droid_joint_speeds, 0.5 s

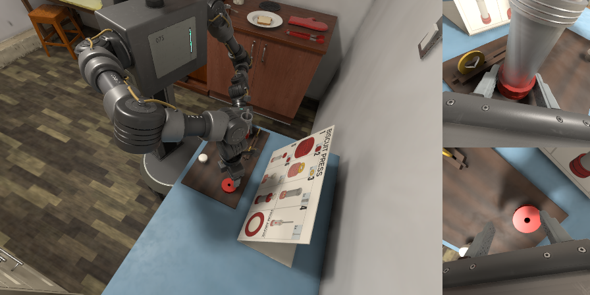R joints 100 19 -115 94 -62 7 -81, 554 -138 66, 4 9 -100, 91 -41 -1, 78. L joints 7 38 -48 129 -3 -41 -146, 442 92 26, 70 -59 -41, -64 -77 0, 56. Torso joints 677. Base. Camera 760 -488 790, -36 47 -81, 75 66 5

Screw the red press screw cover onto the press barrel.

[-0.01, -0.07, -0.07, -0.17, -0.08, 0.08, -0.11, 0.29, 0.00, 0.00, 0.00, 0.00, 0.00, 0.00, 0.00, 0.58, 0.000, 0.000, 0.000, 0.000]
